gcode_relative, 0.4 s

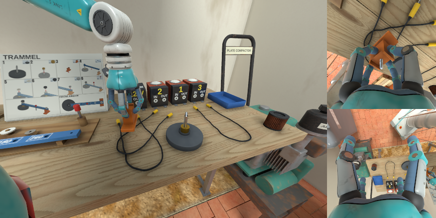R 422 -266 416, 0 0 -100, 0 100 0, 126, tips 0 -73 123, 72 0 123, 0 72 123, -72 0 123. L 329 322 111, 0 0 -100, 75 66 0, 38, tips 0 25 122, 18 0 122, 0 -26 122, -19 0 122. Base. Head 36 28. Camera 149 54 276, 71 52 -47, 59 -81 0

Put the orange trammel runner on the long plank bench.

T2 G91 G1 X0.0 Y0.0 Z0.0 A0.0 B0.0 C0.0 S23.0
T2 M100 (index) 1.7 0.0 1.9
M100 (base) -58.4 -7.2 8.5
